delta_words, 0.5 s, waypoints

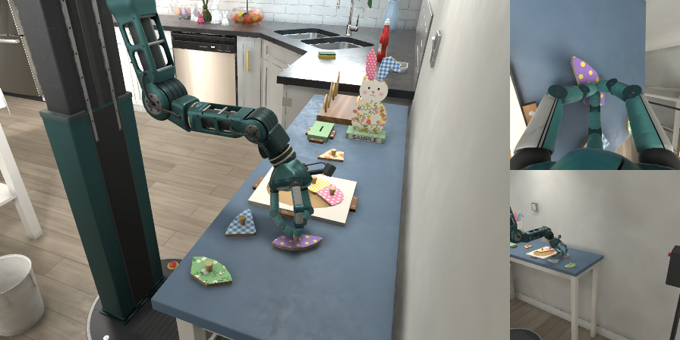R 92 502 597, 10 73 -68, -80 -35 -49, 2, tips 0 -6 148, 10 6 151, -8 5 150. Base. Camera 536, 0 51 86, 100 -1 0

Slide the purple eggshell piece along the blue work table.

R down 6 cw 1 open 18t500486504i507504501m491505502
